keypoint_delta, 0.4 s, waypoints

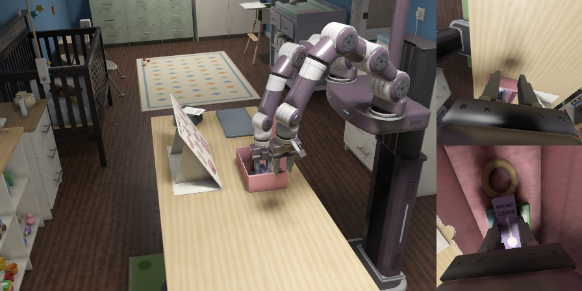R 146 927 1523, 1 100 1, 99 -1 17, 37. L 189 769 1278, -3 98 20, -97 2 -25, 38. Base. Camera 961, -2 47 89, 100 4 0

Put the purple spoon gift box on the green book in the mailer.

R500503501489501496511501500 L501500499500500501500500501 B500500500
